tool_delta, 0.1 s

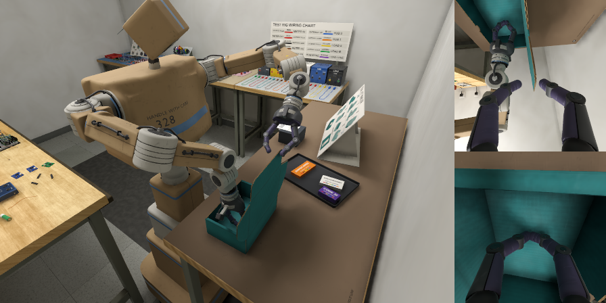R 10 702 582, 17 98 0, -82 15 55, 0, tips 0 -6 145, 0 4 144. L 134 417 628, -39 64 -66, 82 -7 -56, 29, tips 0 23 146, 0 -22 147. Base. Camera 719, -2 55 83, 100 5 0

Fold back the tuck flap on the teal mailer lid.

R501501506500500500500t500527482i500464473 L501500518499500500501t500500500i500499499 B500500500
